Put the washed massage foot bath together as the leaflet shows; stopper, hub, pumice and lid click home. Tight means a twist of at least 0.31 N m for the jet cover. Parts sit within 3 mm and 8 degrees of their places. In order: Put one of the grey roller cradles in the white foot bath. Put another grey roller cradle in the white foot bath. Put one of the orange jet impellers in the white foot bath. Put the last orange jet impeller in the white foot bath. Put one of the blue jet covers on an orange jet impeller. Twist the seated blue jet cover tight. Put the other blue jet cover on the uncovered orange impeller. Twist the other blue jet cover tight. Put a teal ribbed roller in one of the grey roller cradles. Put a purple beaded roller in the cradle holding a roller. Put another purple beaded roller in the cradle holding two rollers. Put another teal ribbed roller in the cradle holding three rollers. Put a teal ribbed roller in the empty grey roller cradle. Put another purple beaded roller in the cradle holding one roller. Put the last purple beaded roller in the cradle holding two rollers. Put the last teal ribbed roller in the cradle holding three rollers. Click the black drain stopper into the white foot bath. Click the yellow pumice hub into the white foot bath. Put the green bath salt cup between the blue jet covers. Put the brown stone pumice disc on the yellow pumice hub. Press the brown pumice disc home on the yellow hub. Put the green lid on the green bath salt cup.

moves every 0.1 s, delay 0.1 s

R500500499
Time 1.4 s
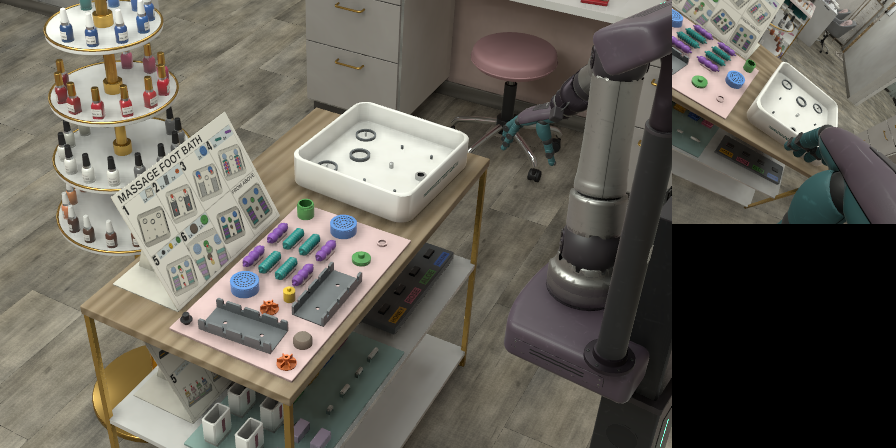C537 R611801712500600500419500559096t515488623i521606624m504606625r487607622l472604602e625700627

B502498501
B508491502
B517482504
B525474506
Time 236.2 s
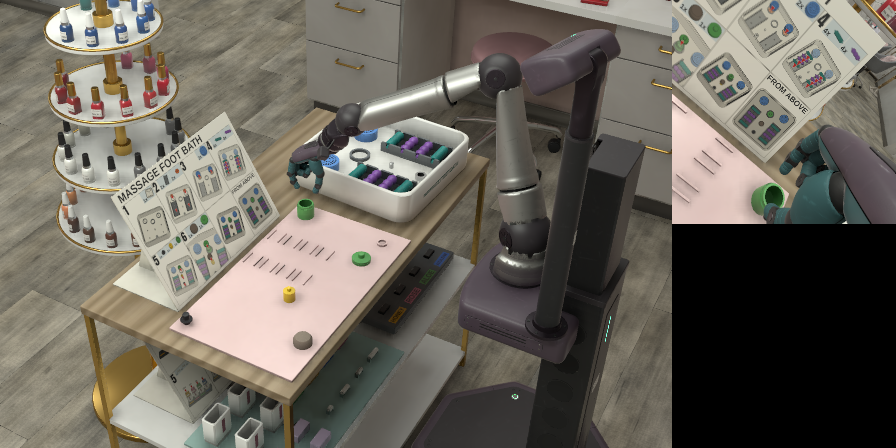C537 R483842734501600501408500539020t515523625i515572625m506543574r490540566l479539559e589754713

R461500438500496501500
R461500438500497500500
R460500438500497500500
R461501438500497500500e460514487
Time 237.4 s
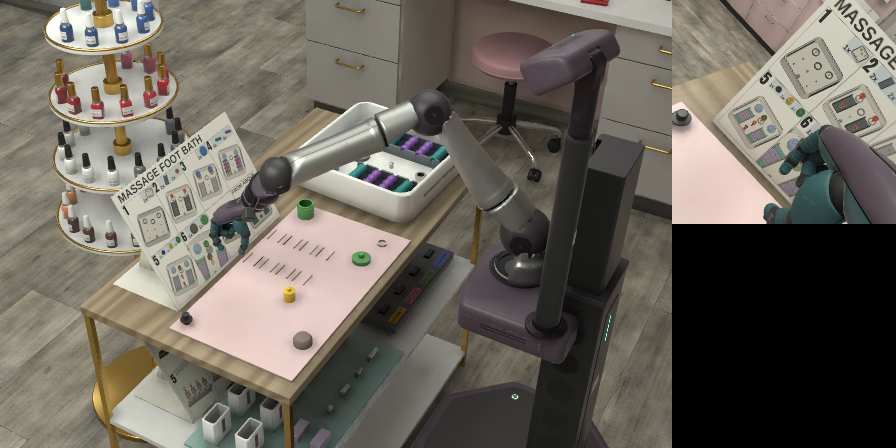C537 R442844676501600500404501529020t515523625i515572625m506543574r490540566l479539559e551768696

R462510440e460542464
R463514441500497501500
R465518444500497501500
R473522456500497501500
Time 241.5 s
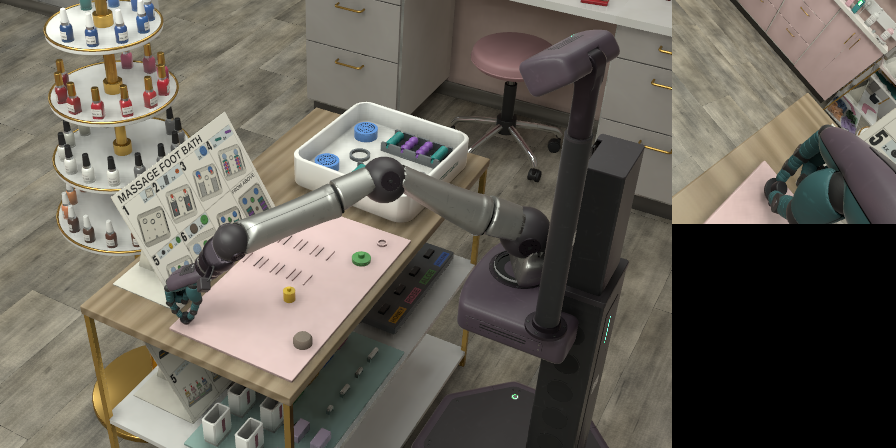C537 R420863645500600500403500523001t515536624i516560625m506544572r490540563l479539557e529795676

R512465512m500500497l500500498
R524459525m500500497r500500497l500500498e520463527
R537462538
R546468546m500500497r500501497l500501498
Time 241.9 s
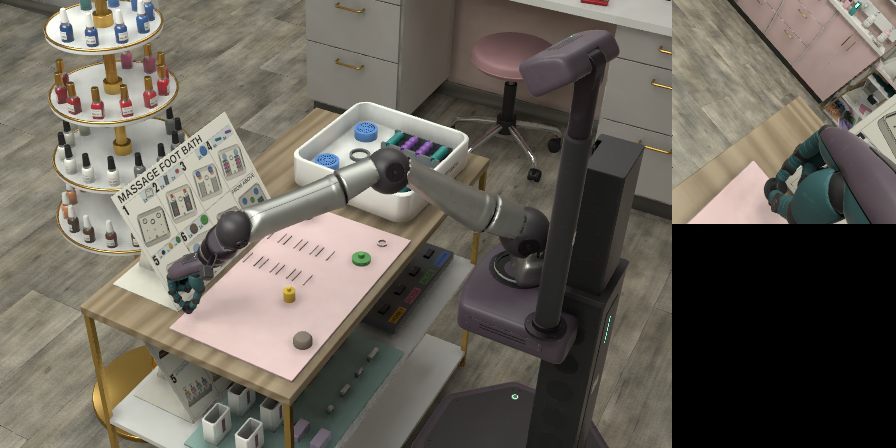C537 R422857647500600500403500522001t515536624i516560625m506544568r490540561l479540555e532789679

R550475550
R553480552m500500497r500501498l500501498
R554484554
R554487555e551464532
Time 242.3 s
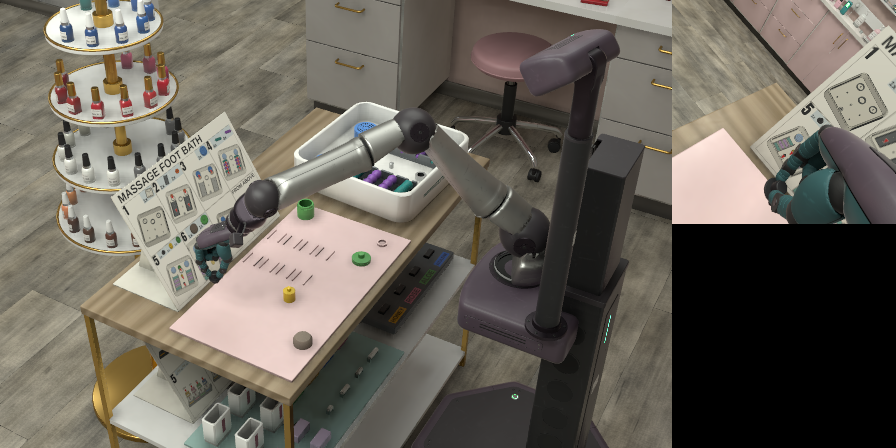C537 R438846662499600500403499523001t515536624i516560625m506544565r490541557l478541552e546772691

R554490555m500501499r500501499l500501499
R554491555
R555492554
R555493555r499502499
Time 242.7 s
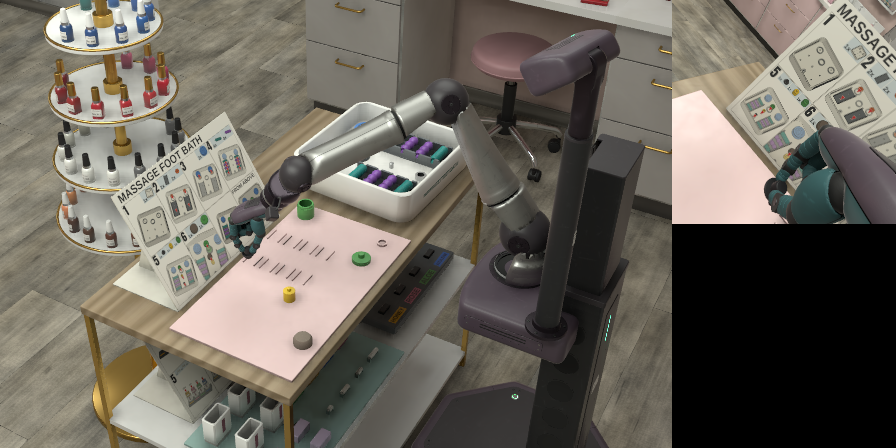C537 R455842679499600500403499523001t515536624i516560625m506545563r490542556l478542551e563760700

R555494555
R554495555e553484513
R554495555
R554496555
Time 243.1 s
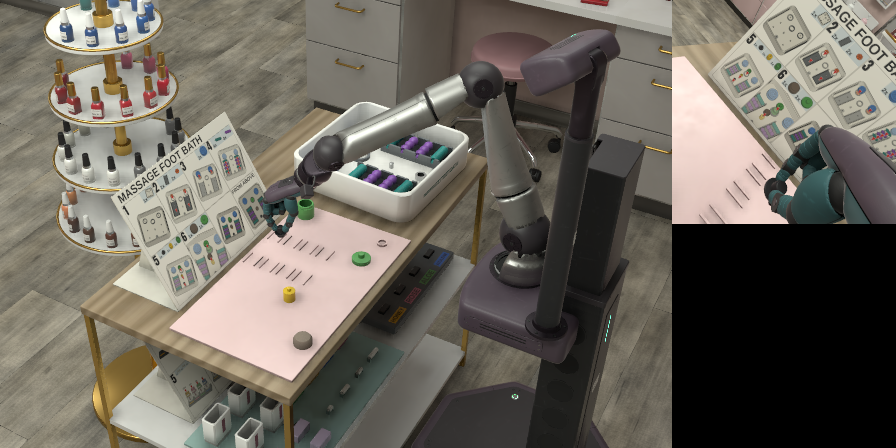C537 R473840696499600500403499522001t515536624i516560625m506545563r489543555l478542551e581753703

R554497555
R554497555
R555498555
R555498555e547500509
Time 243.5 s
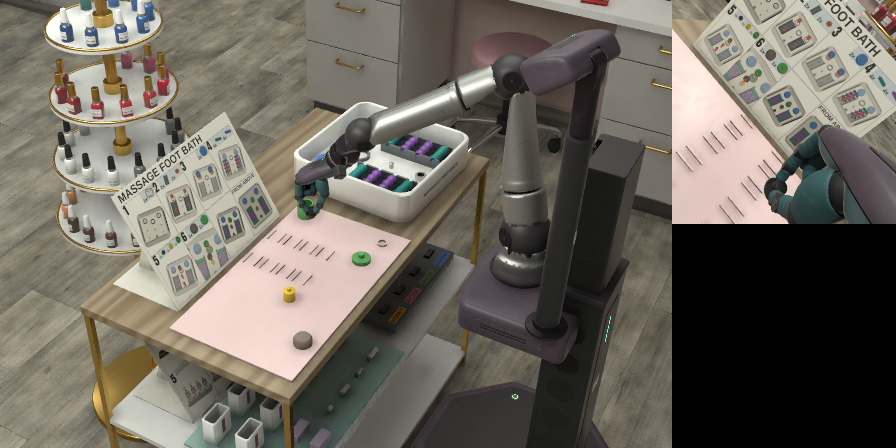C537 R490839713500600500403500522001t515536624i516560625m506545563r489543555l478542551e598749705

R555498556e547504513
R554498556
R555498556
R555499555
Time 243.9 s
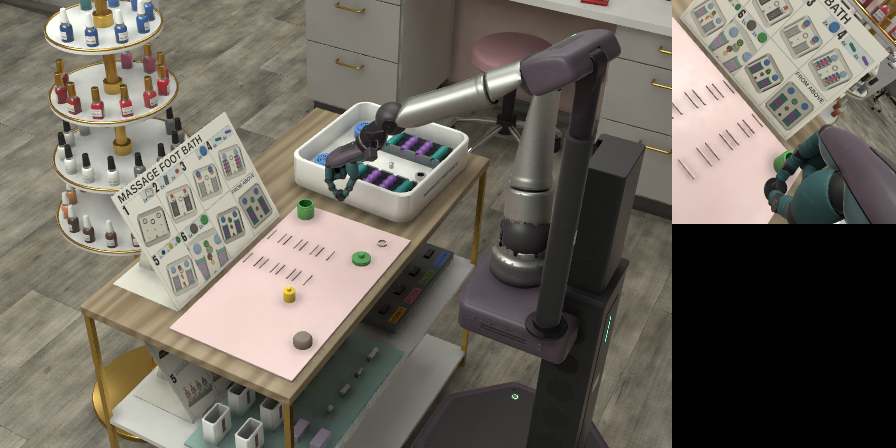C537 R508839730500600500403500522001t515536624i516560625m506545563r489543555l478542551e613750707

R555499555
R554499555
R554500555
R554501555
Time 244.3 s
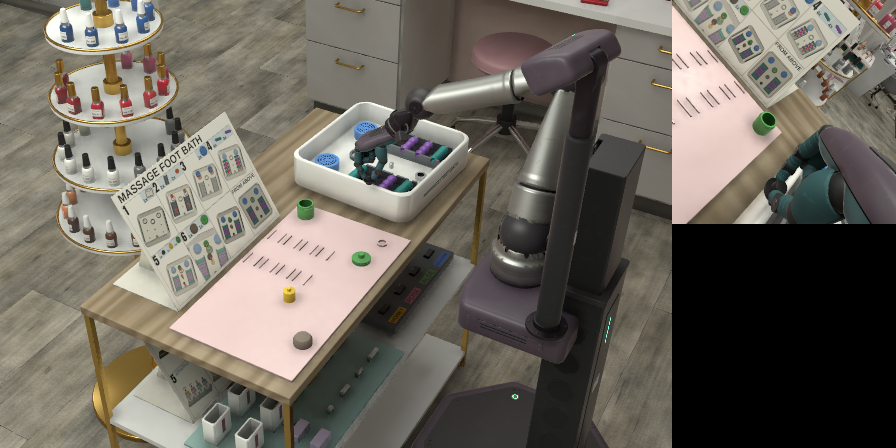C537 R523839745500600500403500522001t515536624i516560625m506545563r489543555l478542551e628754712

R554503555t503515495
R554506554
R552514552
R549523549
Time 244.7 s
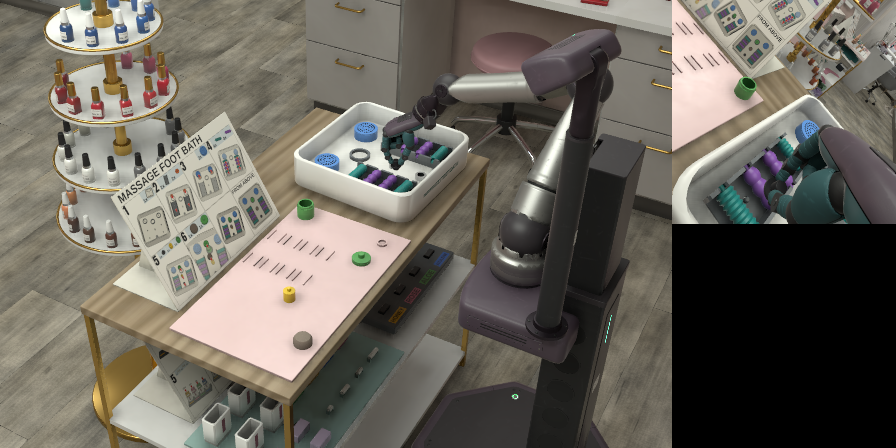C537 R543840765499600500403500522002t516536624i516560625m506545563r489543555l478542551e642762717

R540530540e525530521
R528534527
R516529515
R507519506
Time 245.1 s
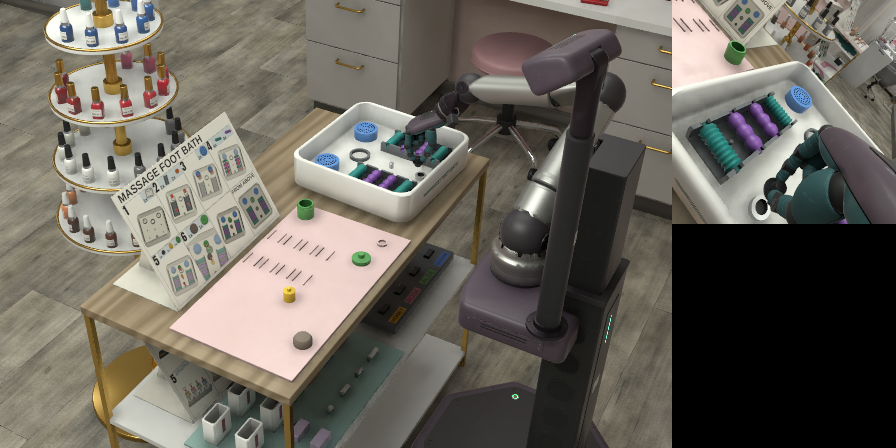C537 R557848778499600500403500523002t516536624i516560625m506545563r489543555l478542551e651771723

R502508501
hold
R500500499
hold
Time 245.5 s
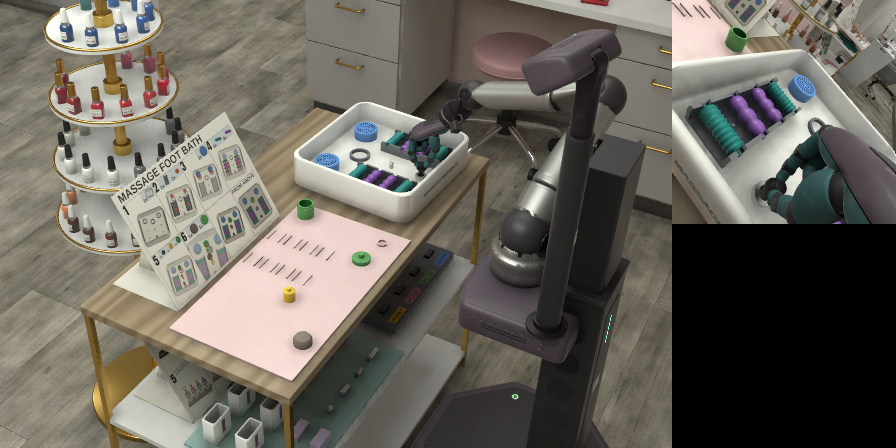C537 R559853780500600500403500522002t516536624i516560625m506545563r489543555l478542551e652773725

hold
hold
hold
R499500499
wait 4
R500501499
R500502498
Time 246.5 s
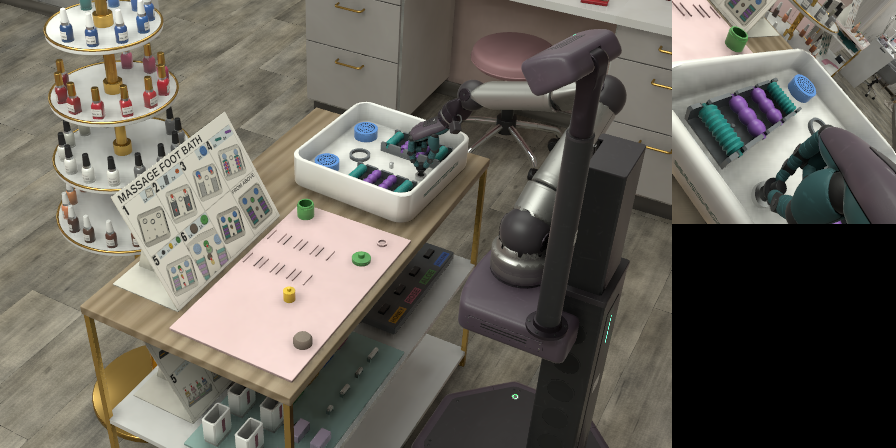C537 R558853780500600500403500523002t516536624i516560625m506545563r489543555l478542551e652773725

R500504498
R500504499
R500505499
R500505499
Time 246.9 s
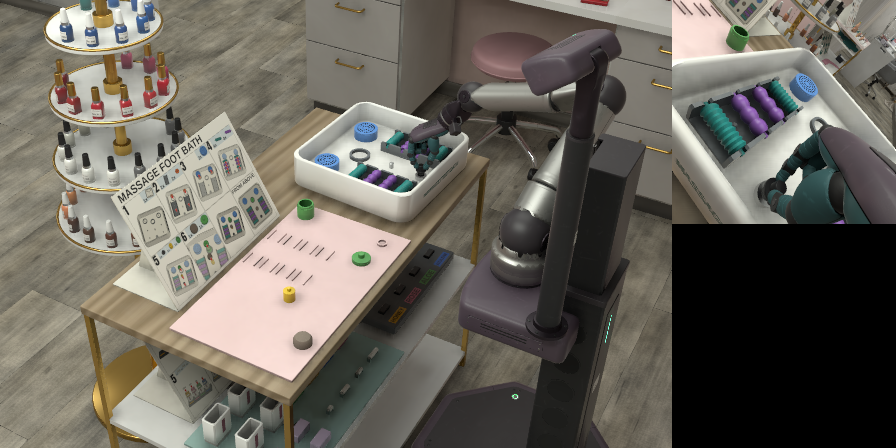C537 R558854780500600500403500523002t516536624i516560625m506545563r489543555l478542551e652773726

R500506499
R500506499
R500506500
R500505499
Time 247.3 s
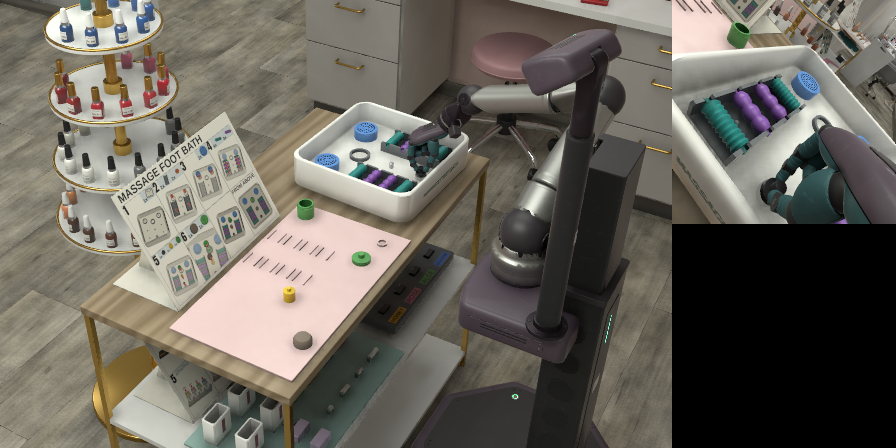C537 R558856780500600500403500523002t516536624i516560625m506545563r489543555l478542551e652774726

R500504499
hold
Rt500515495i502484494
hold
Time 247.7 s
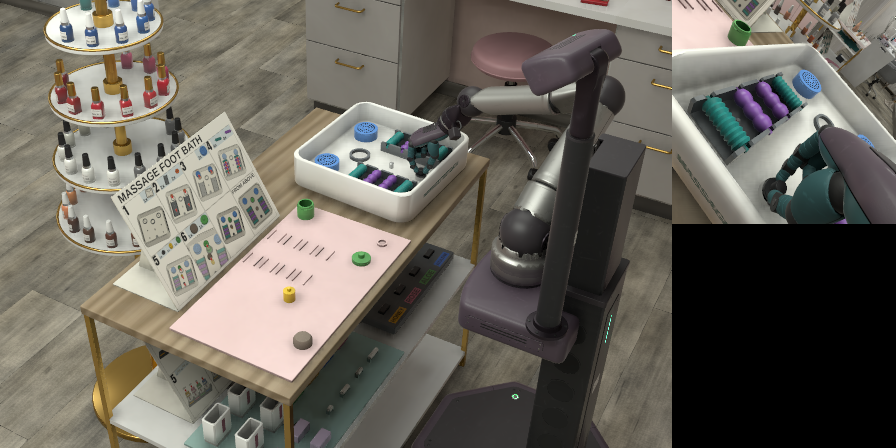C537 R558857780500600500403500523002t516536624i516560625m506545563r489543555l478542551e652774727

hold
R500502499
R501504499
R501506499
R501507500
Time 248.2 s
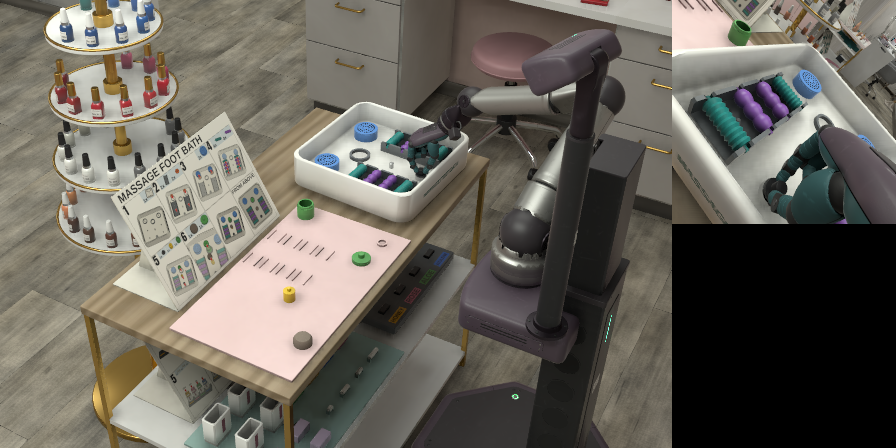C537 R558857780500600500403500523002t516536624i516560625m506545563r489543555l478542551e652774727

hold
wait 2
R500505499
R500502499
R500499499
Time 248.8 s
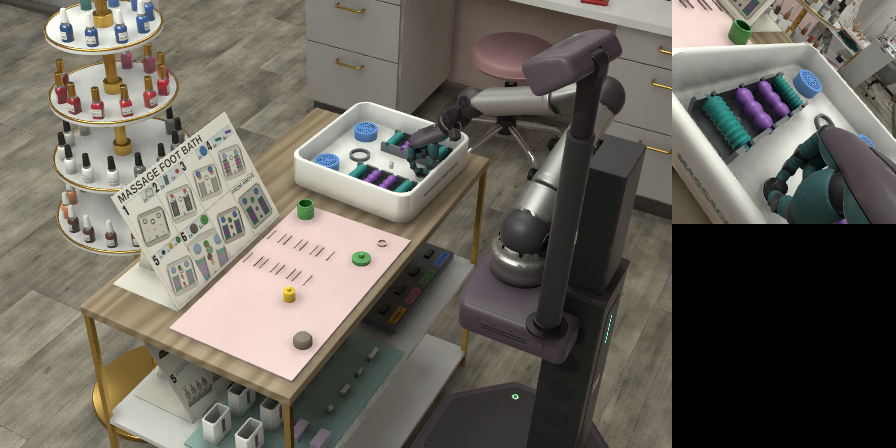C537 R558858780500600500403499523002t516536624i516560625m506545563r489543555l478542551e652775727

R500497500
R500496500
hold
hold
